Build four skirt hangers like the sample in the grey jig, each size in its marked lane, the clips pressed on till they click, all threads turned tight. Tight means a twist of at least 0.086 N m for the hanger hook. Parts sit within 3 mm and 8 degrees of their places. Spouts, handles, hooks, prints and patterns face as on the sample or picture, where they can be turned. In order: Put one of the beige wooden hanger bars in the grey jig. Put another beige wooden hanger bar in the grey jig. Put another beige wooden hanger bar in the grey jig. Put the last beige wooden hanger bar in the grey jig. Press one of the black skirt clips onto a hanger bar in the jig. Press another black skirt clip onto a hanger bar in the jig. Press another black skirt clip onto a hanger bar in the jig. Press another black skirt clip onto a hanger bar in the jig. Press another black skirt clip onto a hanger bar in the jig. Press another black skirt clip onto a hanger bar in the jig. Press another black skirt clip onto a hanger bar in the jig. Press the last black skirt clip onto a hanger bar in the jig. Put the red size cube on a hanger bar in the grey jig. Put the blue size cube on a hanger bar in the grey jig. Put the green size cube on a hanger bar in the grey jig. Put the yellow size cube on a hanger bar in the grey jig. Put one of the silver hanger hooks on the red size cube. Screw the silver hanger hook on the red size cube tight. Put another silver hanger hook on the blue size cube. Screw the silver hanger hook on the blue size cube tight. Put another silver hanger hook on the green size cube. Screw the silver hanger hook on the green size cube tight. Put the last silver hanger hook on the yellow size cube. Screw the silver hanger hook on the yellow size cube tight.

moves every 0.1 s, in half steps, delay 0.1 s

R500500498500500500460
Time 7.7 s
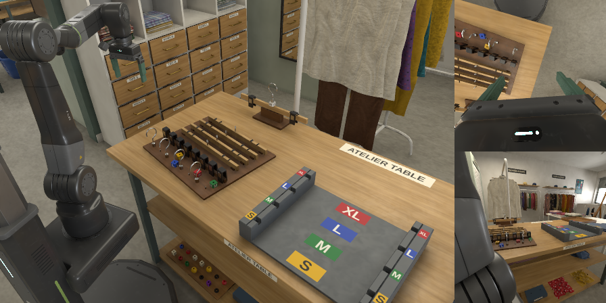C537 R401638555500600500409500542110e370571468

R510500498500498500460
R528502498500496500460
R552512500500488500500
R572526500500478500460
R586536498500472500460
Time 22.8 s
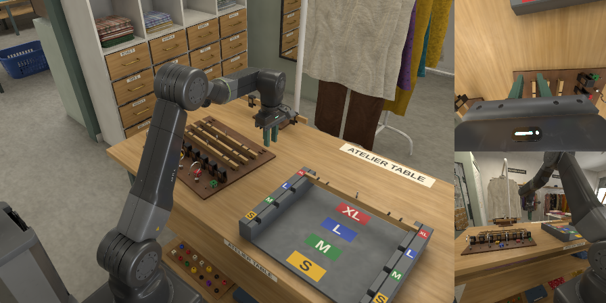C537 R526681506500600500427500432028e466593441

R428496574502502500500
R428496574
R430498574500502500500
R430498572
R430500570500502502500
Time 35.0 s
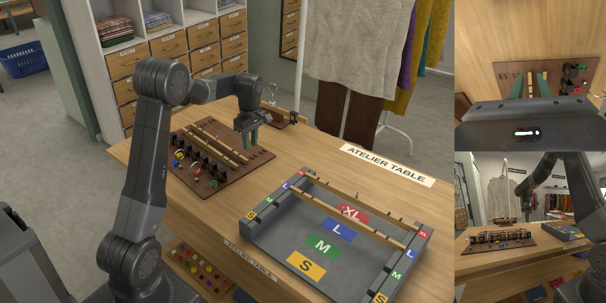C537 R508683503500600500426500432028e456586436

R434500578500502500500
R434500578
R436500576502502500500
R442504568
R448506560502502502500
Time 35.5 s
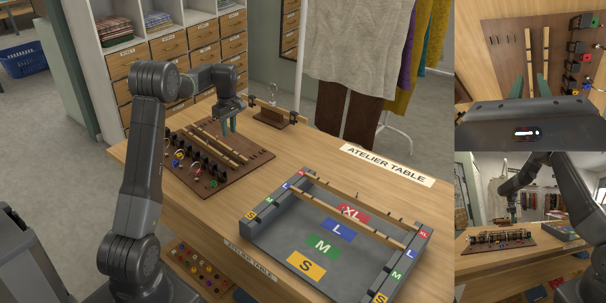C537 R489683526501600500425500434028e449592448

R458510548
R468514536
R480516522500500500500
R490514510
R496508502
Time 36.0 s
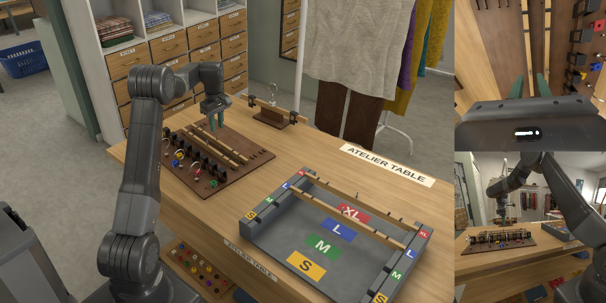C537 R479686538500600500424500434028e445599457

hold
hold
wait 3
R504498496
hold
R502498496
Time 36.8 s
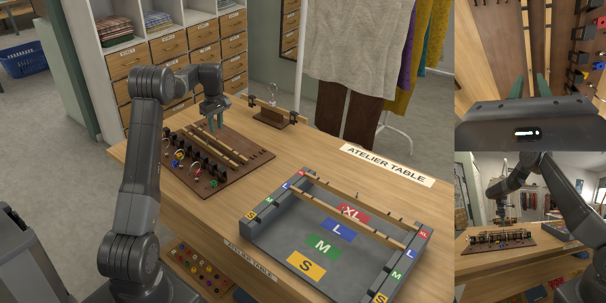C537 R478688539500600500424500435028e445599457

hold
hold
R500514498500502500500
R500530498
R500544498
R500550498502500500500
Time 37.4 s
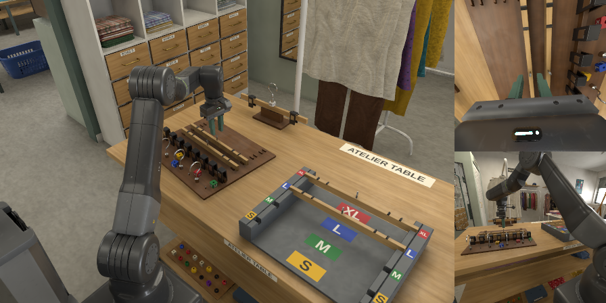C537 R479691539500600500424500435028e446600458

R500546498
R500536498
R500528496
R500522498
R500512498
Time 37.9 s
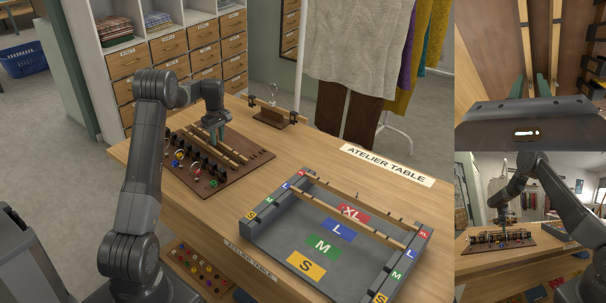C537 R479703538500600500424500435028e446603462

hold
hold
R500496498500500500472
hold
hold
hold
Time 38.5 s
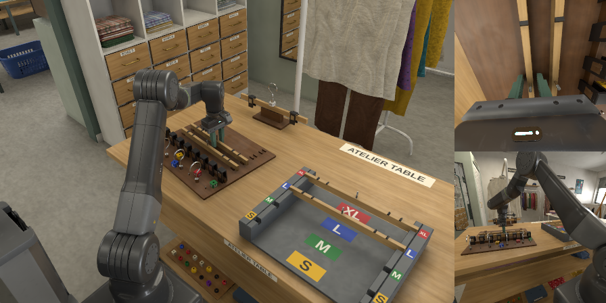C537 R479705539500600500424500435028e446604462

hold
hold
hold
hold
R502478496
R504454494
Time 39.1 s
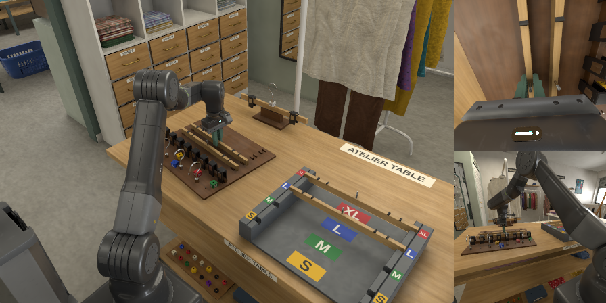C537 R479705539500600500424500435011e446604462

R510430482
R518418466500498500500
R534426442
R546448424500498500500
R552470412
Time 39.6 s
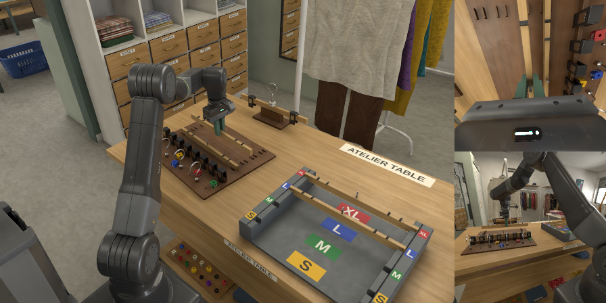C537 R483688531500600500424500434011e447595452

R554486408500498500500
R556494406
R556494408498498500500
R556494408
R556496408500498498500
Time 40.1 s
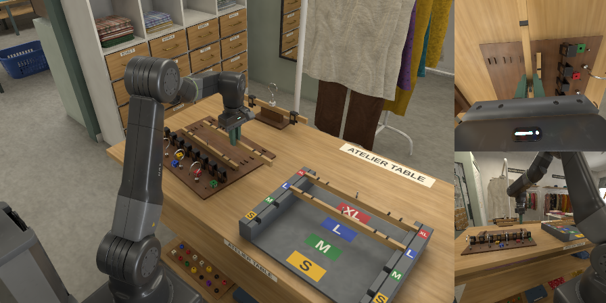C537 R498683506500600500426500433011e452585436

R556496406
R556496406500498500500
R556496408
R556496408498498500500
R554496408
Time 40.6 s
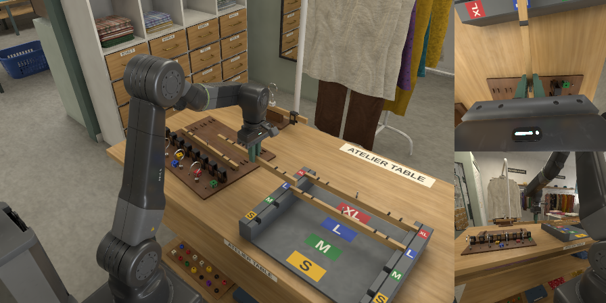C537 R514683481500600501427500432011e456580423

R554496408500498498500
R554496408
R554496406500498500500
R556496408
R556496408498498500500
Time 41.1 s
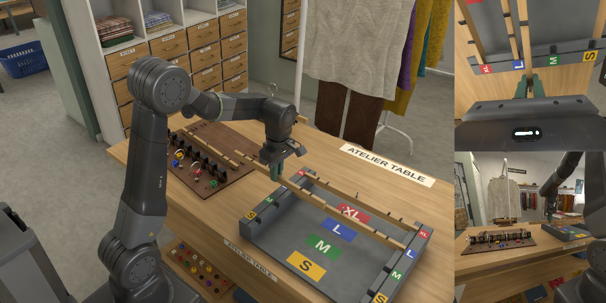C537 R530682455500600501428501430011e461578413

R554496408
R554496408498498498500
R554496408500498498500
R552498412500498500500
R548502418
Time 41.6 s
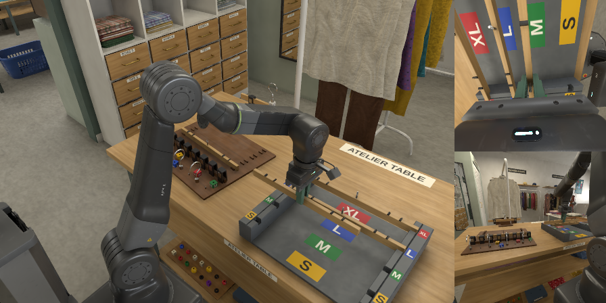C537 R546682429500600501430501429011e468579405

R544504428
R534510442500498498500
R526516454
R516516472
R506516486
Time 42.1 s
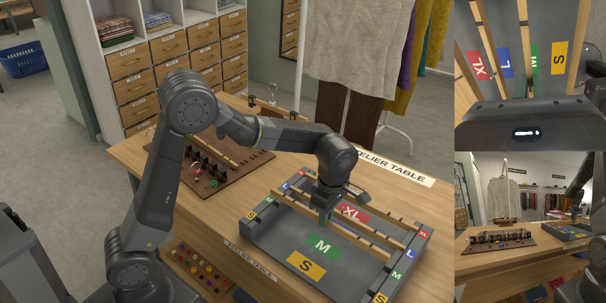C537 R557684411500600501431501428011e476581400

R500510496
hold
hold
hold
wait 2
R494498502
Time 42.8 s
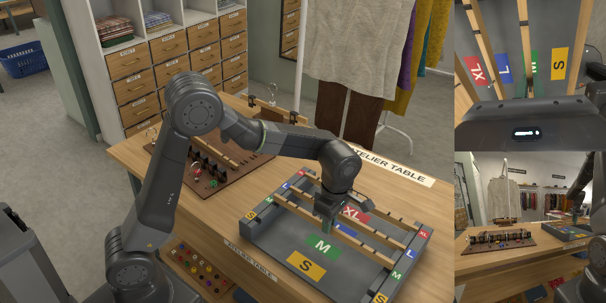C537 R558687409500600501431501428011e478582400

hold
hold
hold
R498506500
R498514500498500500500
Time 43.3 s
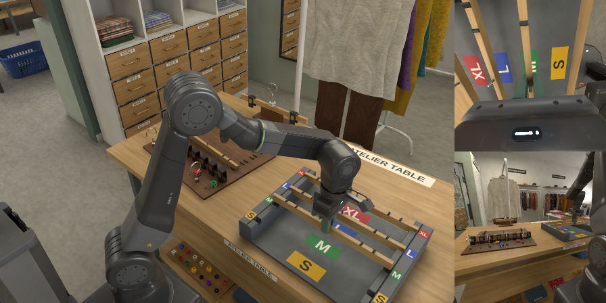C537 R558687410500600501431501428011e478582400

R498518500
R498518500
R496518500
R498516500
R498508500
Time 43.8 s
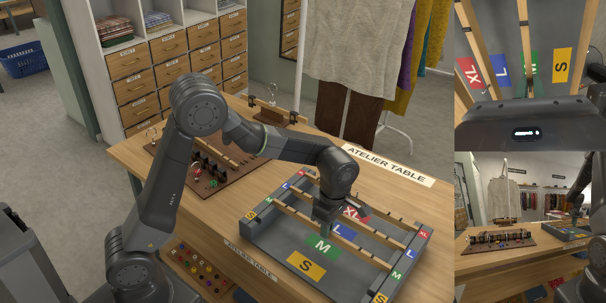C537 R558693410500600500431500428011e480583401

hold
hold
R498498500500500500517
hold
hold
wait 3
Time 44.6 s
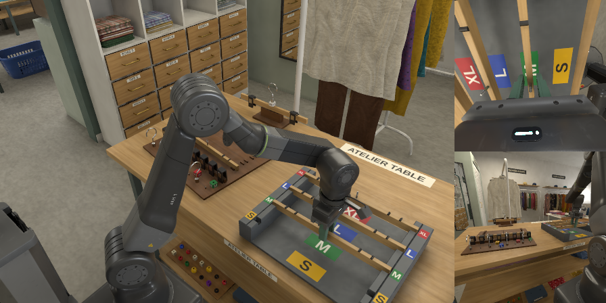C537 R558693410500600500431500428028e481584402

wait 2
R498478500
R496456502
R488434510
R478426524
R462436548500502500500
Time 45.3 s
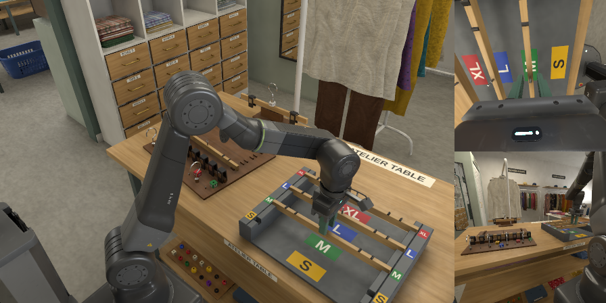C537 R557685411500600500431500428028e477581401

R448456570
R438478582500502500500
R434496586
R434502586
R436504586500502500500
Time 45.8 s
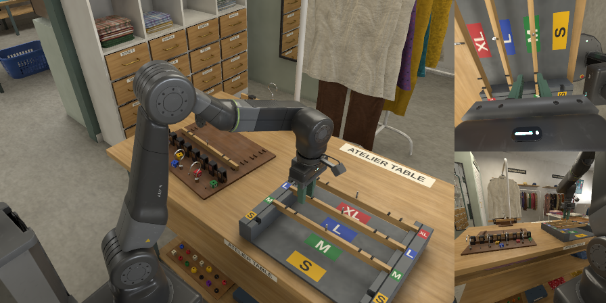C537 R543675429500600500430500429028e464577404

R436506586
R436506586502502500500
R436506584
R436504584502502502500
R436504586
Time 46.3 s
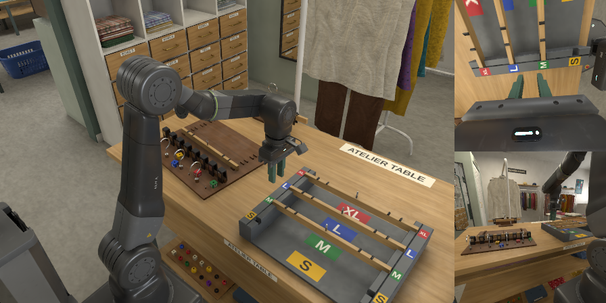C537 R526677454501600500429500430028e456576410

R436506586500502500500
R436506586500504500500
R436506586
R436506584
R436504584502502500500
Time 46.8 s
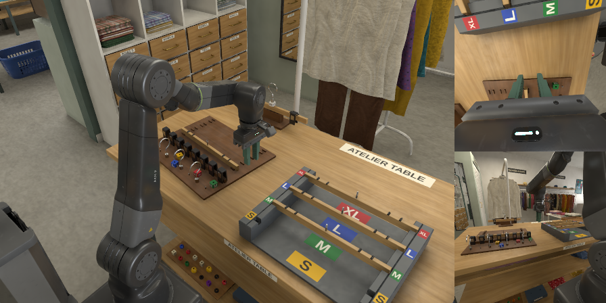C537 R508679478500600499427500432028e451577419

R436504584
R436506586
R436506586500502500500
R436506584
R438504582502502502500
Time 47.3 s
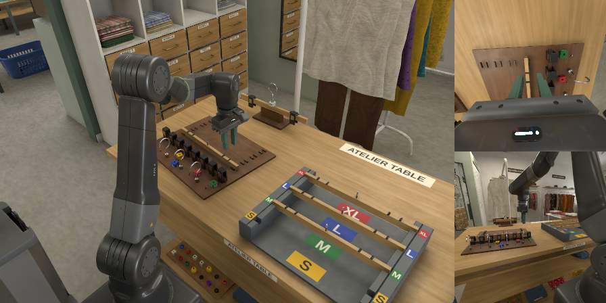C537 R490680502501600499426500433028e447582431

R440506582
R444508574502502500500
R448512566
R458514552
R470518540500502502500
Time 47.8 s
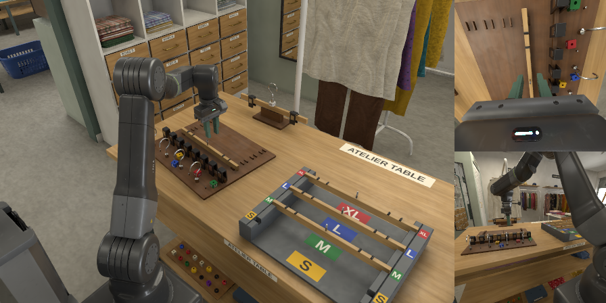C537 R474683524501600500425500434028e442589445

R482518524
R490516512
R496508502
R500502498
hold
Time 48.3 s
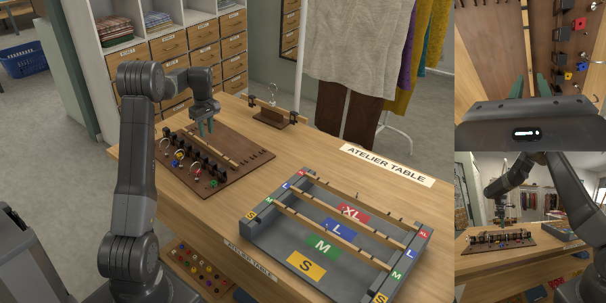C537 R469688531500600499424500435028e441593451

hold
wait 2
R502498494
R504498494
hold
R500498498
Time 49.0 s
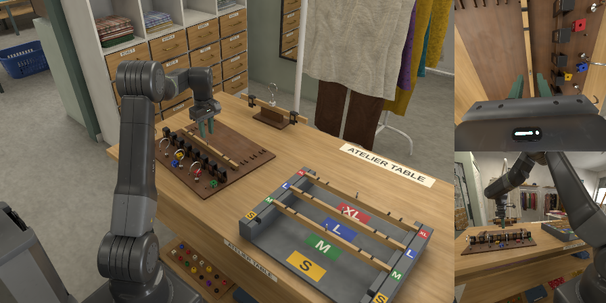C537 R470688531500600500424500435028e441593451

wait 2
R500512498
R500528498502500498500
R500542498
R498550498
R500548498
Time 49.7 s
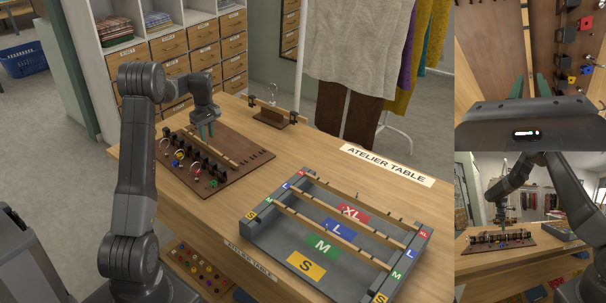C537 R470694531501600500424501435028e441594452

R500538496
R500528496
R500522498
R500512498
hold
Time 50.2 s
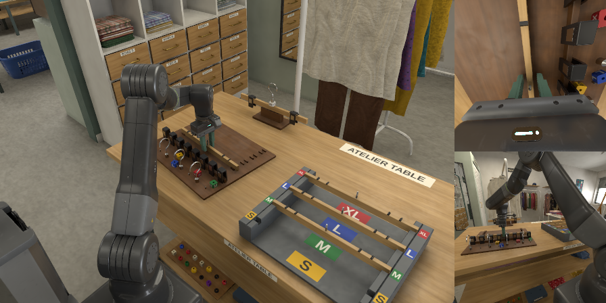C537 R469704531501600500424501435028e441598456

hold
R502498498500500500472
hold
R500498498
hold
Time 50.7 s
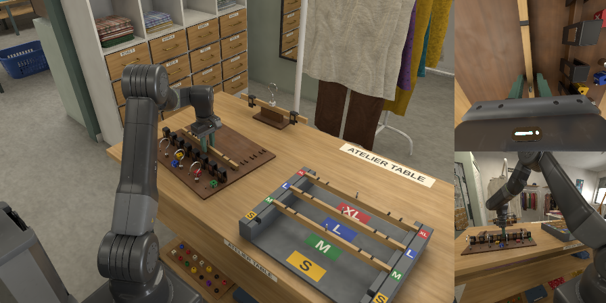C537 R470705531501600500424501435018e441598457

hold
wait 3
R500476496
R502452494
R510428480
R520418462
